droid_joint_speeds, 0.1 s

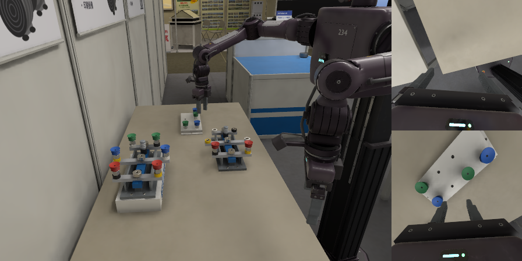R joints 90 68 -112 79 -69 5 -30, 469 -477 98, -1 0 -100, -75 -67 0, 47. L joints 124 69 -135 106 -74 8 92, 436 382 191, 0 0 -100, -52 -86 0, 110. Torso joints 812. Base. Camera 798 792 609, -20 -88 -44, -97 23 -2

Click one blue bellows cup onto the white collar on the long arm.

[-0.11, -0.13, -0.06, -1.06, 0.03, 0.41, -0.83, 0.58, 0.00, 0.00, 0.00, 0.00, 0.00, 0.00, 0.00, 0.00, -0.001, 0.000, 0.000, 0.00]
